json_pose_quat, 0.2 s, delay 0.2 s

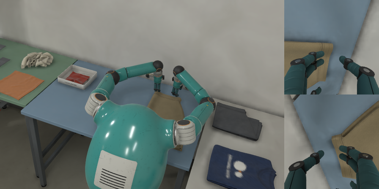R 681 -83 887, 40 -3 -91, -88 25 -40, 38, tips 0 -28 145, 12 27 147, -12 27 147. L 678 59 883, 39 -2 -92, 91 14 39, 38, tips 0 28 145, 12 -27 146, -12 -27 147. Base. Camera -1018 -325 2093, 77 22 -60, 34 -94 9
{"right": {"position": [0.681, -0.083, 0.887], "rotation": [0.153, -0.595, 0.777, -0.139], "gripper": 0.038, "thumb": [0.000, -0.028, 0.145], "index": [0.012, 0.027, 0.147], "middle": [-0.012, 0.027, 0.147]}, "left": {"position": [0.678, 0.059, 0.883], "rotation": [0.157, 0.646, 0.737, 0.124], "gripper": 0.038, "thumb": [0.000, 0.028, 0.145], "index": [0.012, -0.027, 0.146], "middle": [-0.012, -0.027, 0.147]}, "base": [0.000, 0.000, 0.000]}

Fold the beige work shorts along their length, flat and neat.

{"right": {"position": [0.685, -0.081, 0.878], "rotation": [0.133, -0.581, 0.794, -0.120]}, "left": {"position": [0.684, 0.058, 0.874], "rotation": [0.135, 0.645, 0.744, 0.110]}}
